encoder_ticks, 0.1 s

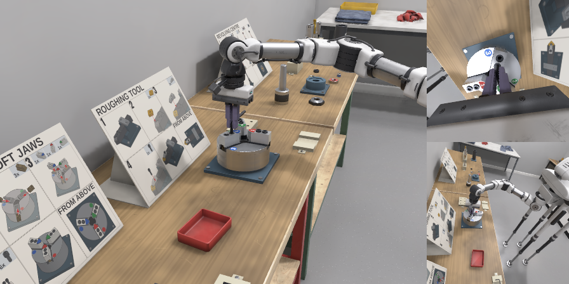R joints 34 97 -86 77 -84 96 -44, 839 54 153, 0 0 -100, 100 -3 0, 8. Torso joints 626. Base. Camera 378 1203 688, 37 -82 -43, -91 -41 -1
2432,3156,1075,2925,1095,3138,1544,8,626,0,0,2048

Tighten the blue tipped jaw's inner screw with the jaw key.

2429,3165,1082,2918,1101,3147,1536,0,626,0,0,2048
